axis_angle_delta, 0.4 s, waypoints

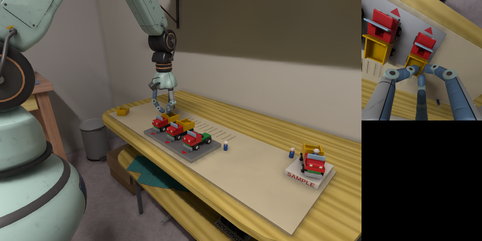R 451 104 94, 1 0 -100, 8 100 0, 14, tips 0 -15 146, 13 7 147, -13 7 146. Base. Camera -1 -508 384, 59 69 -41, 75 -66 -2

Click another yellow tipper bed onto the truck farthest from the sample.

position: 0.2 -1.9 0.7; rotation: 0.00 0.01 -1.00 24.7; gripper: 1.5; thumb: 0.0 0.0 0.0; index: 0.0 0.0 0.0; middle: 0.0 0.0 0.0
base: 0.0 0.0 0.0
